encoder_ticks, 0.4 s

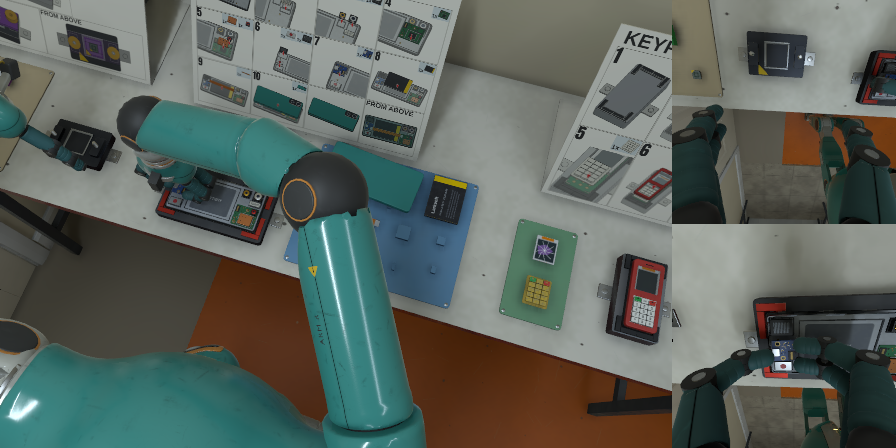R joints 144 10 -107 73 127 -62 169, 422 197 880, 1 7 -100, 1 -100 -7, 18, tips 0 -18 129, 12 17 130, -12 17 131. L joints 56 119 -20 118 -62 87 -58, 380 393 990, 1 -1 -100, 0 -100 1, 126, tips 0 75 145, 12 -74 147, -12 -74 147. Torso joints 392. Base. Camera 134 -175 1794, 31 10 -94, 29 -96 -1
3685,2157,836,2879,3499,1347,3975,18,0,-18,129,12,17,130,-12,17,131,2683,3397,1822,3392,1341,3039,1384,126,0,75,145,12,-74,147,-12,-74,147,392,0,0,2048

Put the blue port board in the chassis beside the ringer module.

3681,2148,832,2874,3495,1348,3978,15,0,-16,128,12,16,129,-12,16,130,2683,3397,1823,3392,1341,3039,1384,126,0,75,145,12,-74,147,-12,-74,147,392,0,0,2048
